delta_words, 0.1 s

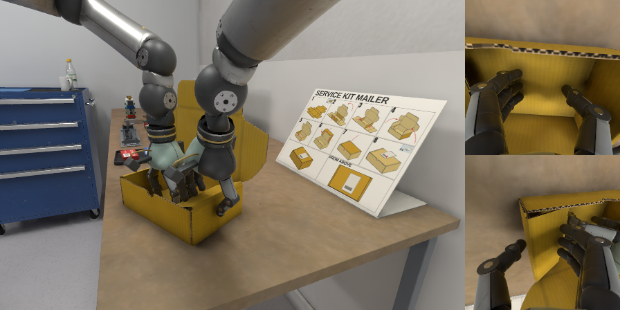R -46 241 457, -13 93 34, -79 -30 53, 52, tips 0 -37 145, 23 36 147, 0 33 147, -23 33 147. L -143 289 544, 4 100 2, -78 2 62, 65, tips 0 41 145, 23 -41 146, 0 -41 147, -23 -40 147. Base. Camera 310, 1 31 95, 100 -3 0

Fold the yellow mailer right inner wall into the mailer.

R down 4 tipright 2 close 1t500501500i500499500m500500500r500500500 L left 2 down 17 tipaway 1 open 6t500506501i500478500r500500500 B500500500
